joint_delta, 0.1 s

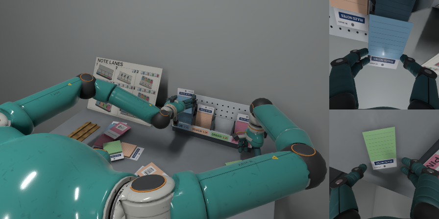R joints 83 72 -73 78 93 -80 -10, 548 -390 57, 3 -1 -100, 83 55 2, 78, tips 0 -49 145, 12 47 147, -12 47 147. L joints 104 21 -97 83 8 -78 31, 671 -67 189, 99 -2 -12, 0 99 -16, 69, tips 0 45 145, 12 -42 146, -12 -41 146. Torso joints 465. Base. Camera -161 -363 690, 76 36 -54, 43 -90 -1

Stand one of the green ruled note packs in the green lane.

R494488499477509495500500t500500500i500500500m500500500 L491484490472490504496485t500488499i500510499m500510499
